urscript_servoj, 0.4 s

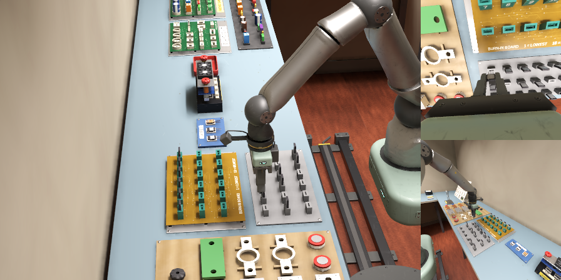R joints -28 24 -7 109 4 48 18, 485 174 904, 0 0 -100, 1 -100 0, 19. Torso joints 463. Base. Camera 632 1659 1984, -1 -85 -53, -100 4 -4
servoj([-0.4804, 0.4242, -0.1303, 1.8972, 0.0689, 0.8295, 0.3070])
rq_move(212)
set_torso([0.463])
set_base([0.000, 0.000, 0.0000])

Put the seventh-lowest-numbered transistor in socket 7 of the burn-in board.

servoj([-0.4423, 0.5671, -0.1582, 1.6406, 0.1006, 0.9474, 0.2424])
rq_move(255)
